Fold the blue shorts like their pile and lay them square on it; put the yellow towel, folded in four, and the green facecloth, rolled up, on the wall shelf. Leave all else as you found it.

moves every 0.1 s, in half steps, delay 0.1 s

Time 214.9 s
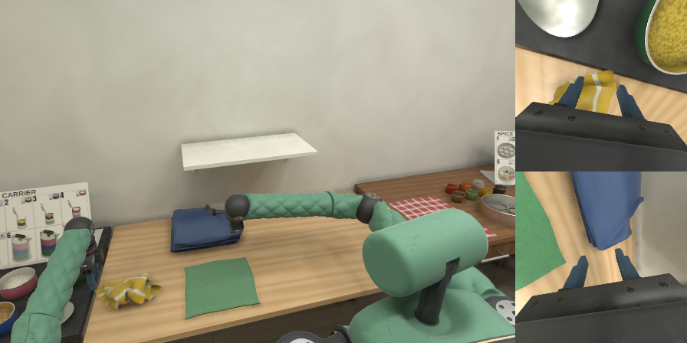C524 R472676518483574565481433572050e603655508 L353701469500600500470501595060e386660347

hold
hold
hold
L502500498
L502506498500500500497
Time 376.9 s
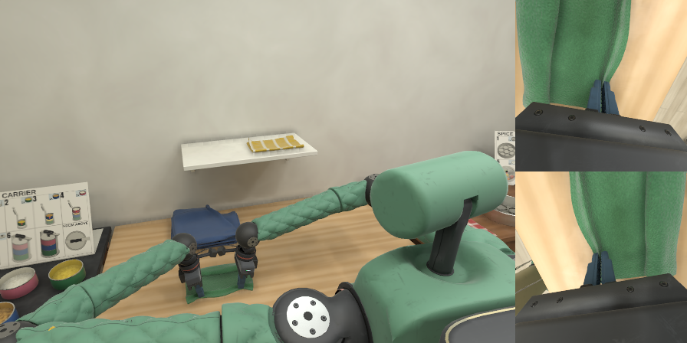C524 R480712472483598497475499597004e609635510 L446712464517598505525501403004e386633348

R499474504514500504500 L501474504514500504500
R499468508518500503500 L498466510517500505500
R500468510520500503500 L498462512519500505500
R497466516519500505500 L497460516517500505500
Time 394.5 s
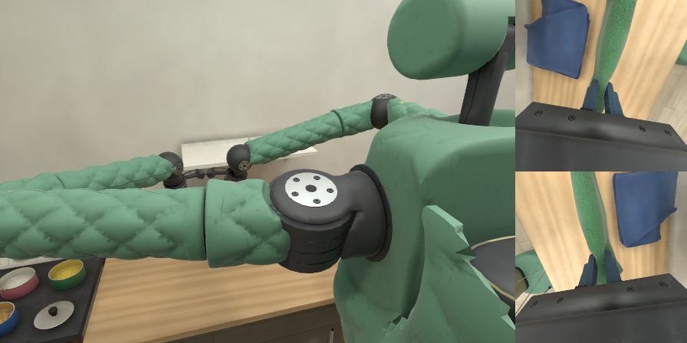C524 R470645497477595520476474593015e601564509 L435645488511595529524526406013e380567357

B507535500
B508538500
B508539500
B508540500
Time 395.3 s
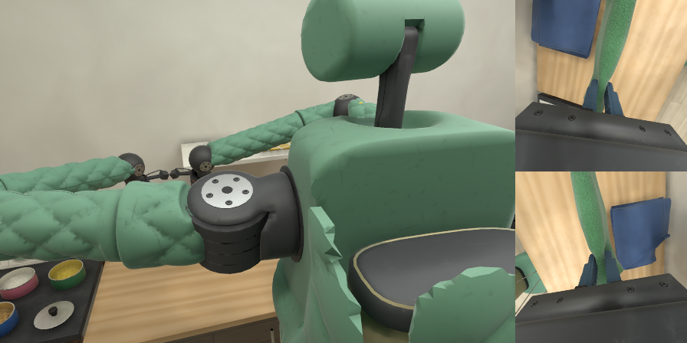C524 R441645498477595520476474593015e576563510 L406645489511595529524526406013e354567358

B502513500
hold
hold
hold
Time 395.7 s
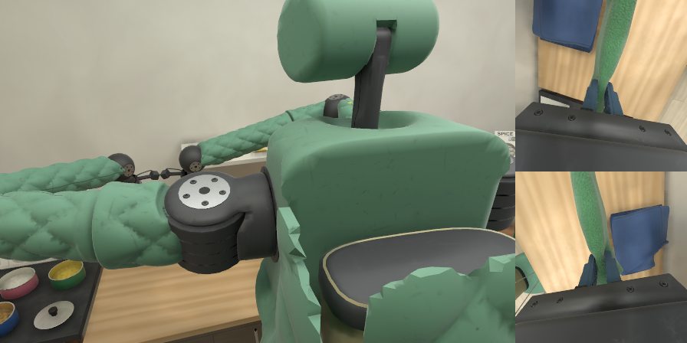C524 R435645498477595520476474593015e570563510 L400645489511595529524526406013e347567358

hold
hold
L496500497
hold
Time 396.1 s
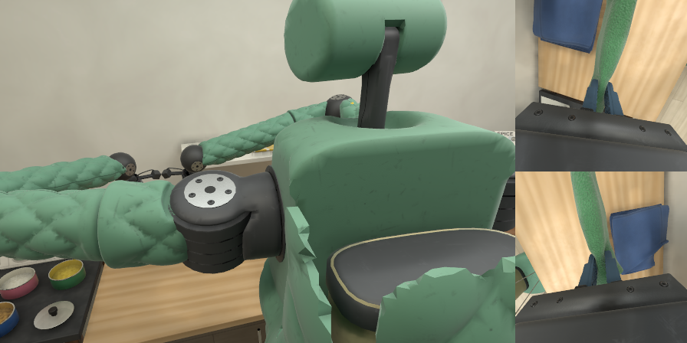C524 R436645498477595520476474593015e569564510 L401645489511595529524526406013e347567358

hold
hold
hold
L502496498
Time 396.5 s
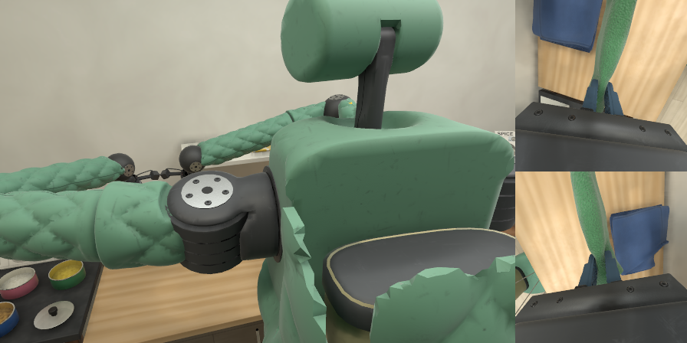C524 R435645498477595520476474593015e570563510 L401645489511595529524526406013e347567358

R504494499 L502494498
R510486500 L510486500
R522474503 L522474503
R537458510498500500500 L537458510498500500500
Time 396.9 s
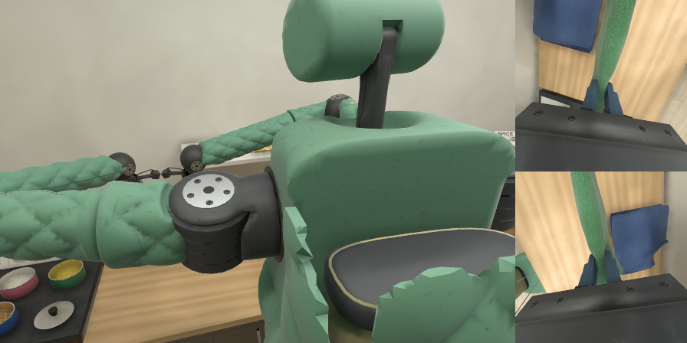C524 R436644498477595520476474593015e570563510 L401644489511595529524526406013e348567358

R548448516 L548448516
R555442521496500499500 L555442521496500501500
R555446523496500499500e544478505 L553444523
R554444527496500499500 L555444525496500499500
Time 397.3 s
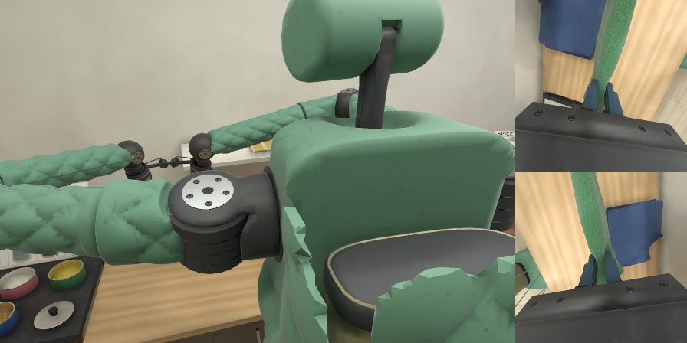C524 R444635501477596519475476594015e580558512 L409635493511596527524524406013e348564365

R554448527496500499500 L554448527
R558452531 L556452529496500499500e513466573
R559456534496500499500 L557454533
R561458536496500499500 L559456538496500499500
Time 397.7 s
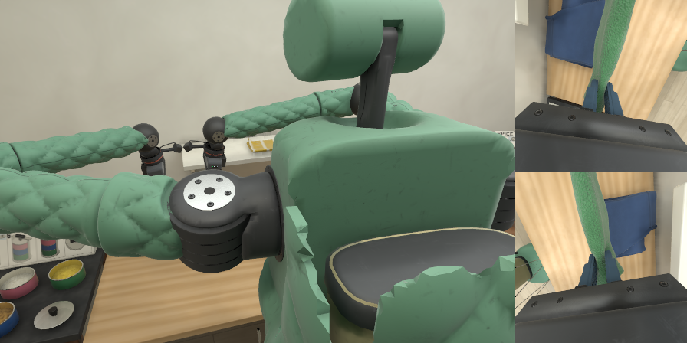C524 R456625508477596517475478594015e593553513 L420625499511596525525522406013e349559377

R560460540496500497497e549492500 L560460540496500499500
R558464544496500497500e541492498 L558466544496500499500
R555466549496502499500e541496498 L555466547496500499500
R555468551494500499500e541504498 L555468551496500499500
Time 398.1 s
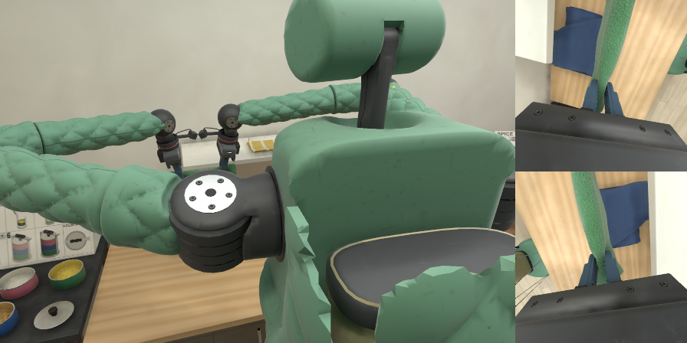C524 R467618517478597514475481595015e605550513 L432618508512597522525519405013e353552392

R553474551e533508499 L551472551496500499500
R549478550496500497500e529508498 L549478550496500499500
R545480548e520508499 L545480548496500499500
R535486536498500500500e512510500 L535486536
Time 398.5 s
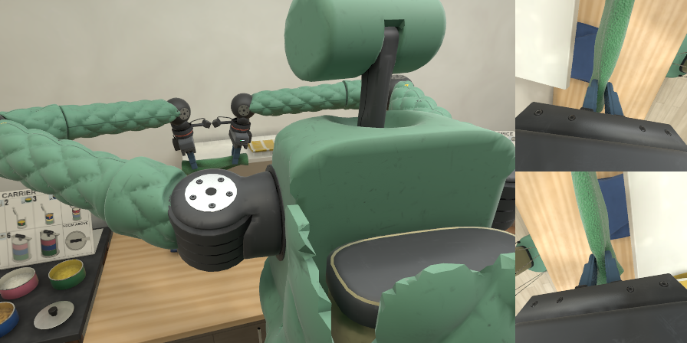C524 R479612529480597510475485596015e617549512 L444612520513597519525515404013e361545411

R525488524498500500500 L523486524
L511492508
R504494501
hold
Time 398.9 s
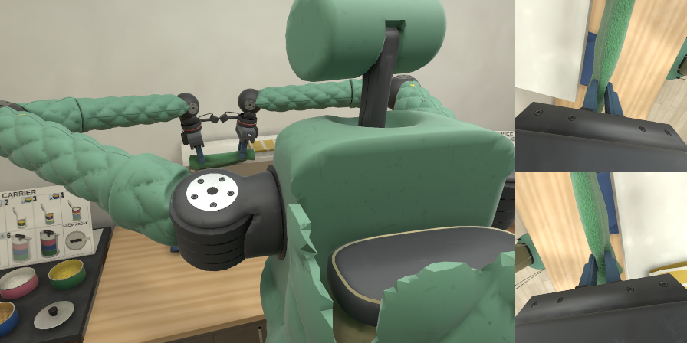C524 R482611534480598509475486596015e619549512 L447610525513598518525514404013e363544415

hold
hold
hold
hold
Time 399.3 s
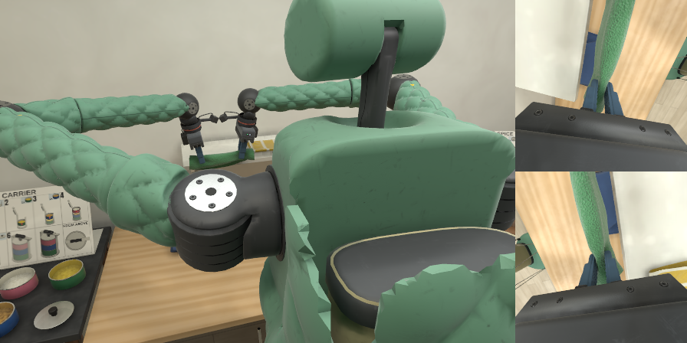C524 R482610534480598509475486596015e619549512 L447610525513598518525514404013e363544415

hold
hold
hold
hold
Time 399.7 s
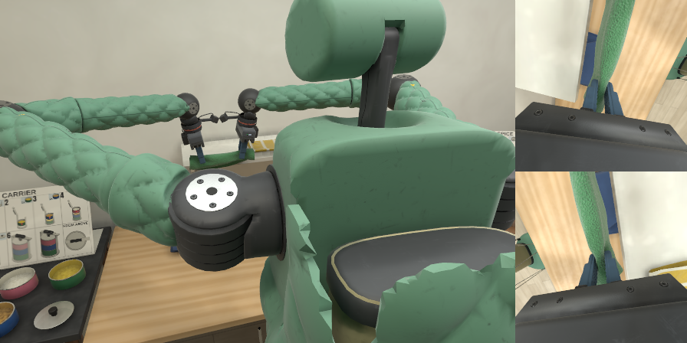C524 R482611534480598509475486596015e619549512 L447611525513598518525514404013e363544415

hold
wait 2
R504498499496500499500 L502498498496500499500
R502498498492500499500 L502496498492500499500
R502498498488500498500 L502496500488500498500
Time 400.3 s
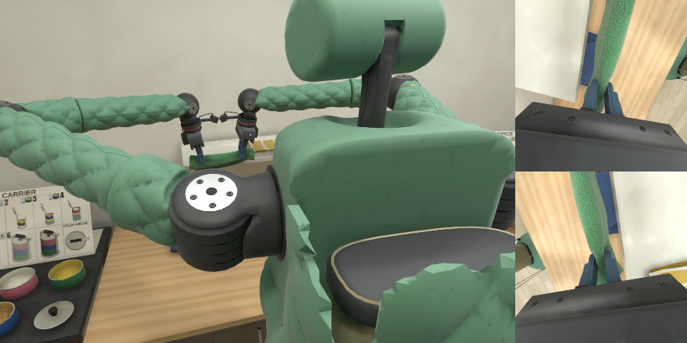C524 R482611534480598508475487596015e619549512 L447611525513598517525513404013e363544416

R502496502485500496500 L502498502485500496500
R501496504481500495500 L501498504481500495500
R501496508479500495497 L501496508479500495500
R500498512477500494500 L500496514477500494500
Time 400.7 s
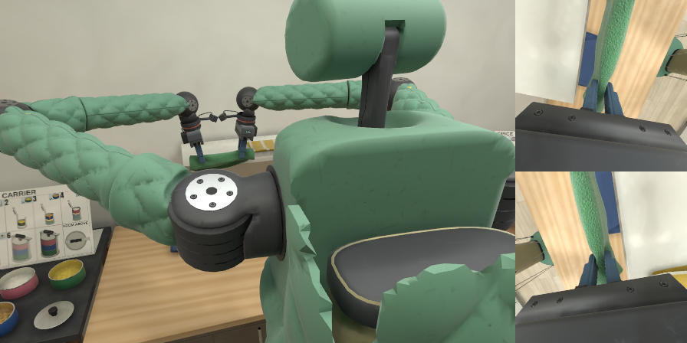C524 R482611535483598496475500597014e615553513 L447611526517598505525500403013e366544421

R497498520478500497500 L497496520477500494500e532500554
R496498528482500497500 L496496528480502497500
R495496532486500496500e451514504 L495496532486500498500
R494496536490500496497 L494498536492500499500
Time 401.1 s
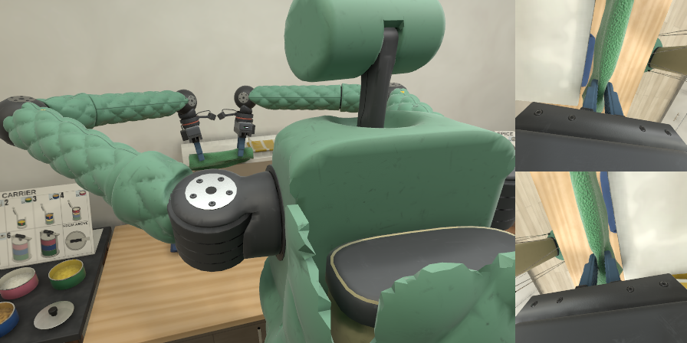C524 R481611540486597481475515596014e609556513 L446611532520597490524485404013e370544429

R492496537 L492496537496500499500
R492496537 L492496537502500502500
R494496540506500501500 L492496539506500503500
R493498541512500504500 L493496541510500504500e523502532
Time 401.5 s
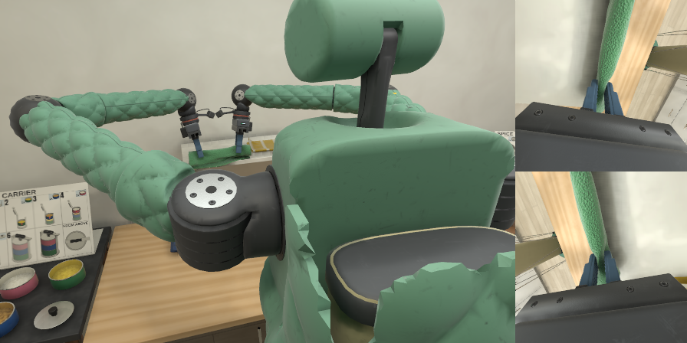C524 R478611549488597478475518595014e604556514 L443611540521597488525483405013e374545434

R493496543515500504500 L491496543514500504500e522502530
R493496541515500504500 L493496541515500504500e520504527
R491496543516500503500 L491498541515500504500
R491496543516500503500e464504500 L491496543516500503500
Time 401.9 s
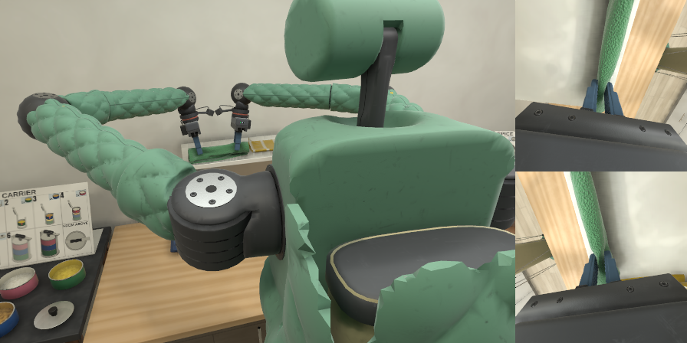C524 R476611558485598488475508596014e601556514 L441611549518598496525492403013e376544437

R491496543515500504500e465502501 L489496545515500504500
R493496543515500504500 L491496543515500504500
R493496543517500505500 L493496543517500505500
R494496540517502505500 L494496540517500505500
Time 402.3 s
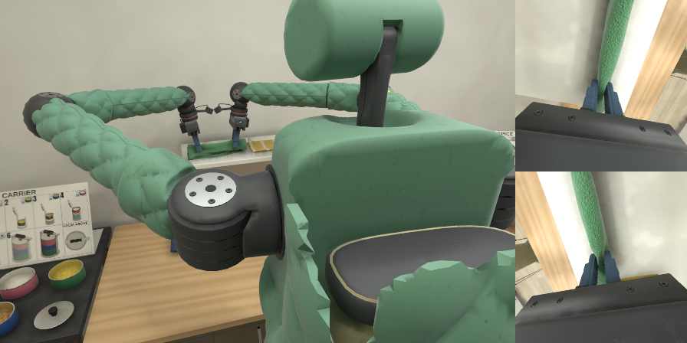C524 R474611566483598497475499597013e600554513 L439611558516599505525501403013e377544439

R495496534515500504500 L495494534515500504500
R496496524512500502500 L496494524512500504500
R499496516510500502500 L497496516510500502500e515508521
R501496506
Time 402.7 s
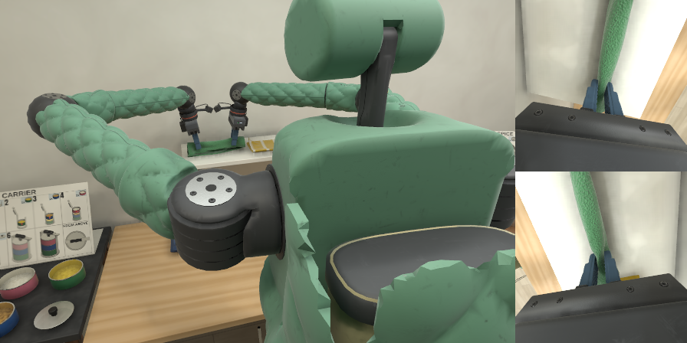C524 R472611574480598508475488596013e598554513 L437611566513598516525512404013e378545440

L502496500
hold
hold
R502494502504500501500 L502490500504500503500
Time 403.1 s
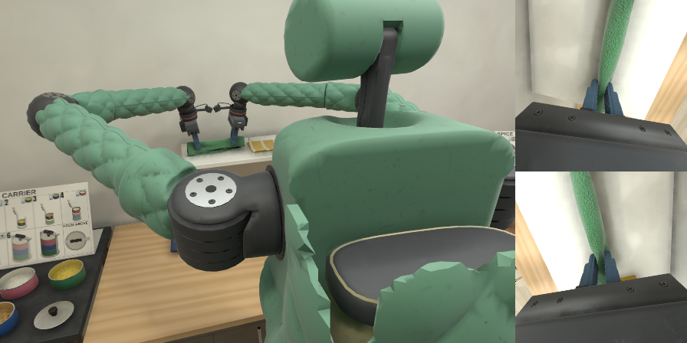C524 R472611575480598509475486596013e598554513 L437611566513598518525514404013e378544440

R501490506506500501500e476506500 L501486506506500503500
R499490516510500504500e476504500 L497486516510500502500
R496492524512500504500 L496490524512500502500
R495496532512500504500 L495494532510500504500
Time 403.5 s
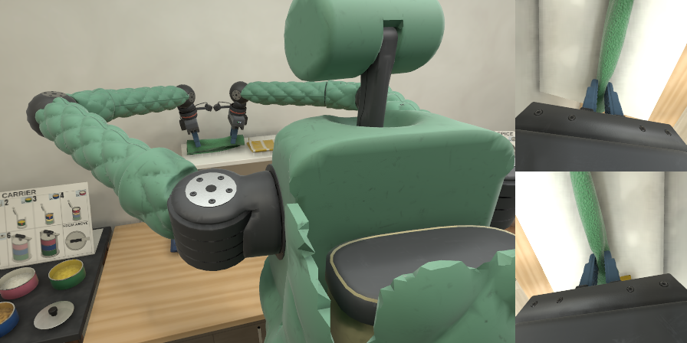C524 R471610579478596515475480595013e598553513 L436609570512596524524520405013e378544440

R494496536510500502497 L494496536510500504500
R494498536508500501500 L494498536508500503500
R493498533506500501500 L493496533508500501500e527512537
R493496533506500501500 L493494533e530512539
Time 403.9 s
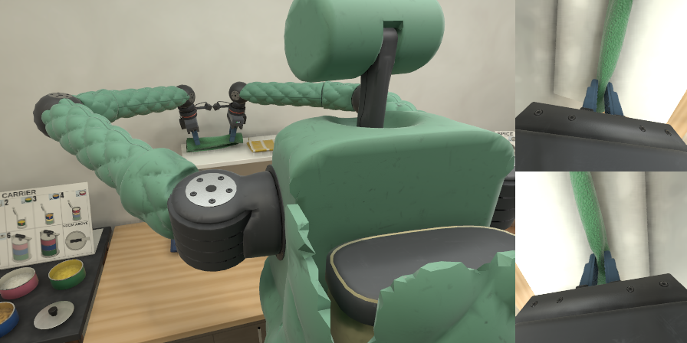C524 R469610587477595520475475594013e594554513 L434609578510595528524525406013e381545443

R495496532 L493496531504500501500e531512537
R497496532504500503500 L495496532e534518542
R496496528 L495496530
R499496522 L499496522502500502500
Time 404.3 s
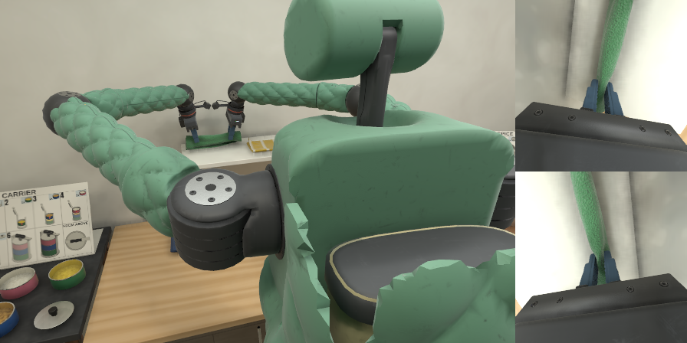C524 R467610593476595521476473593013e589555513 L432609585510595530524527407013e384545447

R500496514 L500496514
R501496506 L499494506
hold
hold
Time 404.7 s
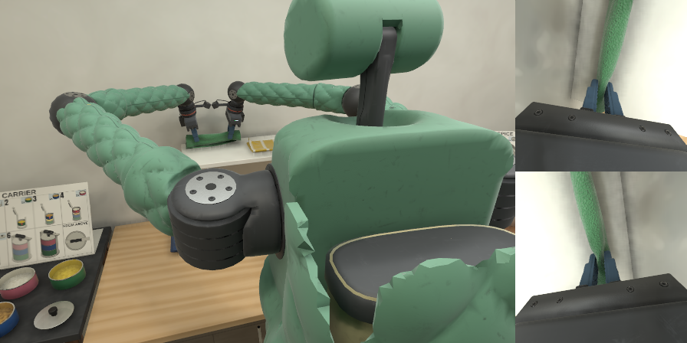C524 R466610596476595521476473593013e587556513 L431609587510595530523527407013e385546449

hold
hold
hold
R502496500502500500500 L502498502
R501496504 L501496506502500500500
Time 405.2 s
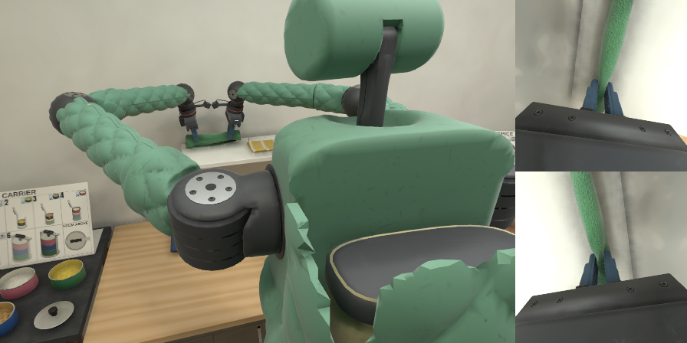C524 R466610596476595521476473593013e587556513 L431609587510595530523527407013e385546449

R500496510 L500496512
R500498514504502501500 L497496516502500500500
R499498518 L497498520504500501500
R499500518504500501500 L497498520
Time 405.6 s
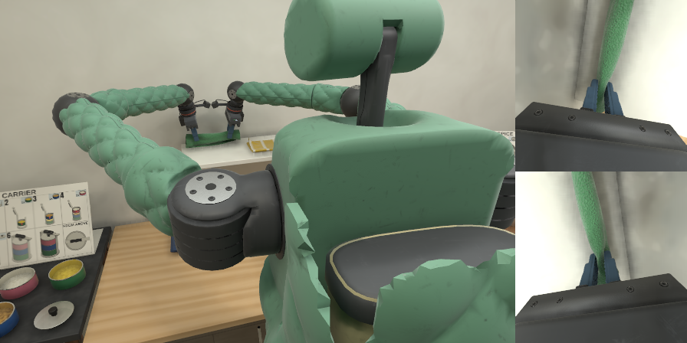C524 R466610598476594523476472593013e585556513 L431609590510595531524528407013e386546450

R499498518 L497498520
R499498516504500501500 L497496518502498502500
R500498512e448512494 L500496514504498503500
R501496506e453514492 L501494508504500501500e524514526
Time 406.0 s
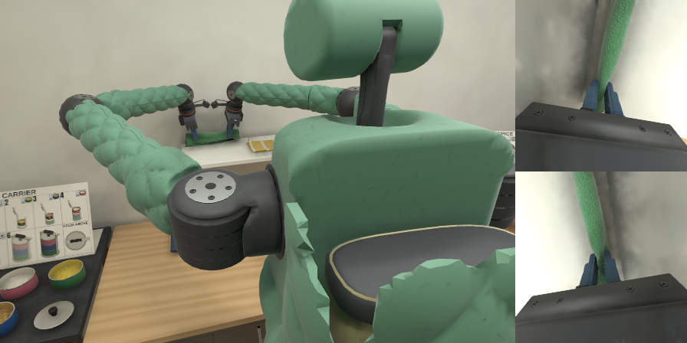C524 R465611603476594524476470592013e582557512 L429610594509594533524530408013e389548453

R502494500502500500500e458516495 L502494500e523510524
R505496497 L503494492
R505496493502500500500 L506496487502500502500
R505496493504500501500 L506496485
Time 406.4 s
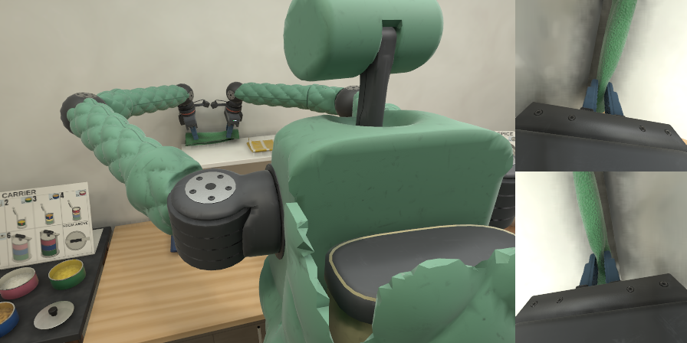C524 R464611603476594525476469592013e581556512 L429610595509594534524531408013e389547453

R506498491 L506496485502500500500
R506498491504500503500 L505496483504500501500
R504498490 L505496483
R504498490502500500500 L505494483
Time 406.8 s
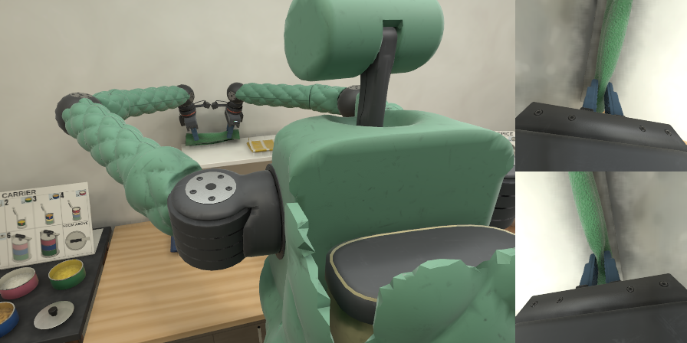C524 R465611602475593527476467591013e584556512 L430610593509593536523533409013e387546451

R505496493502500500500 L506496487502500500500
R505496495 L506496491
hold
L503494496
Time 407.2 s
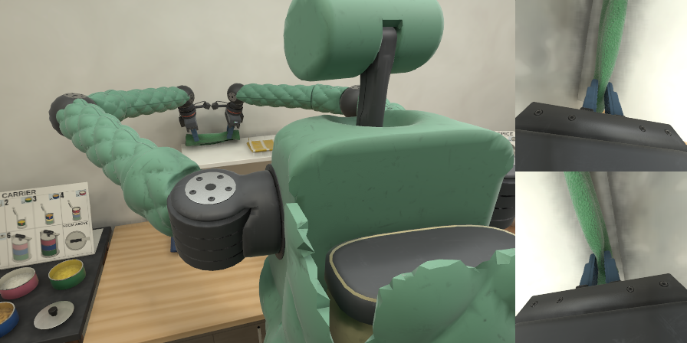C524 R465611601474593528477466591013e585556513 L431610590508593537523534409013e385546449

hold
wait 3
L501494496
hold
hold
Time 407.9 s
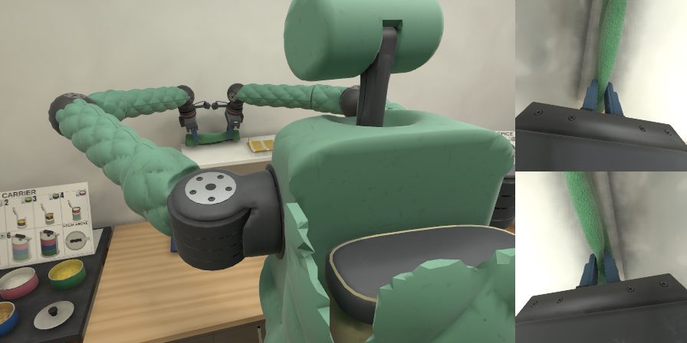C524 R465611601474593528477466591013e585556512 L430609590508593537523534409013e385546448

hold
R505498497502500500506 L503498496502500500506
R505498495504500501513 L503500496502500500512
R505498493 L503500494504500503500
R503498492504500501506 L505500495504500503515
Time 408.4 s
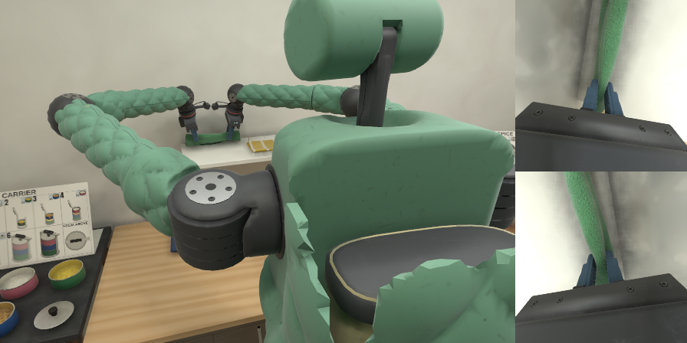C524 R465612601474592529477465591026e586556513 L430610590508592538523535409025e384546448

R503498494504500501500
R503498494504500501506 L505500497502500500505
hold
R503496494500500500506 L503500496500500500506
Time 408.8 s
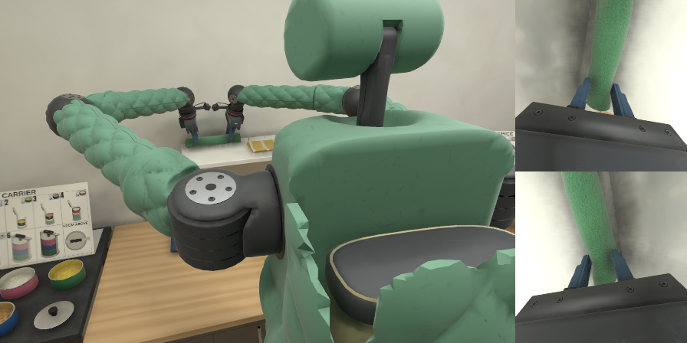C524 R465612600474591531477463590038e588556513 L431610590508592539523537410037e384547447

hold
R503496494498500500506 L503498496500500500505
R505496495 L505498497
R505496495500500500506 L505500497498500500506
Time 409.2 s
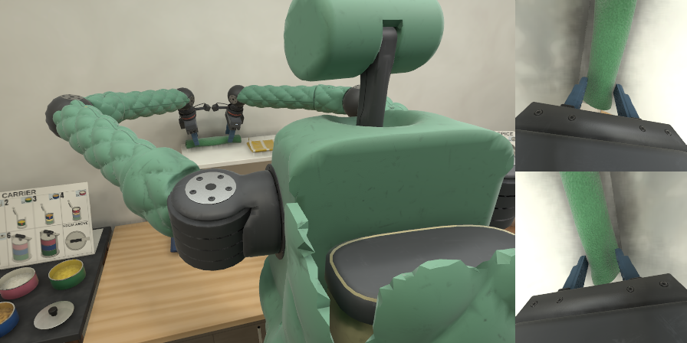C524 R465612600474592530477464590050e588556513 L430611589508592539523537410048e383547447

R505494495500500500500
R503496494 L503498496
L503498496
R503496496
